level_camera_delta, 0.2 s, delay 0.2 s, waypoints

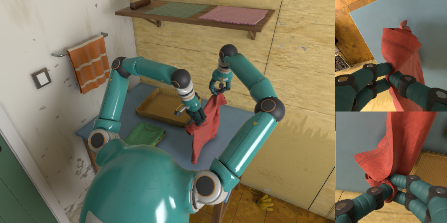R 222 597 942, -4 96 28, -98 -9 17, 0, tips 0 -5 142, 12 7 144, -12 6 144. L 104 621 752, 31 95 11, -60 11 79, 0, tips 0 6 143, 12 -7 145, -12 -7 145. Base. Camera 1718, -2 60 80, 100 4 0

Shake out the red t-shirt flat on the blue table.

R510431493508504496500t500524484i500480490m500481490 L508425492505501490500t500474483i500521489m500521488 B500500500
